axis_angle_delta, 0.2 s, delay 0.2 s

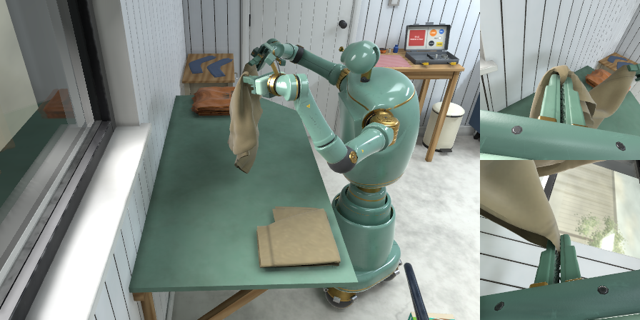R 581 -53 466, 55 83 -4, -38 29 88, 4. L 609 280 537, 63 -76 -17, -77 -64 0, 3. Base. Camera 680 1527 1039, -3 -83 -55, -100 3 0

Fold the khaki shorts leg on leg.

right position: -0.5 0.6 4.1; rotation: -0.75 -0.66 -0.06 13.7; gripper: 0.6
left position: 0.3 0.8 -3.7; rotation: 0.61 0.79 0.08 0.8; gripper: 0.5
base: 0.0 0.0 0.0
